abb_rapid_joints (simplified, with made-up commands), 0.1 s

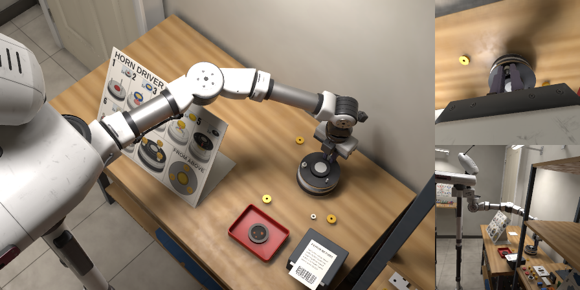R joints 6 96 113 54 71 75 -58, 820 -340 879, 1 0 -100, 4 -100 0, 13. Torso joints 675. Base. Camera 62 -655 2195, 36 37 -85, 70 -72 -1
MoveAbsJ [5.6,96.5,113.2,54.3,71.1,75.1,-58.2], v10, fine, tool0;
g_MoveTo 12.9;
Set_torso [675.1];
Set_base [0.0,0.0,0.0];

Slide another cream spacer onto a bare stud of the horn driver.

MoveAbsJ [5.6,96.3,113.3,54.3,71.2,74.9,-58.2], v20, fine, tool0;
g_MoveTo 9.0;
